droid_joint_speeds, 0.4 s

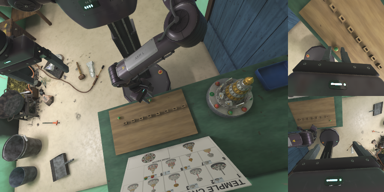R joints 158 45 -125 125 -81 46 159, 363 -202 456, 0 0 -100, 0 -100 0, 110. L joints 79 3 -121 93 -74 -27 50, 388 47 46, 24 24 -94, 70 -71 0, 31. Torso joints 872. Base. Camera 640 101 778, -35 -10 -93, 23 95 -19

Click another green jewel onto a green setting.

[0.00, 0.00, 0.00, 0.00, 0.00, 0.00, 0.00, 0.00, -0.08, -0.03, -0.05, -0.12, 0.09, -0.03, -0.07, 0.72, 0.000, 0.000, 0.000, 0.000]
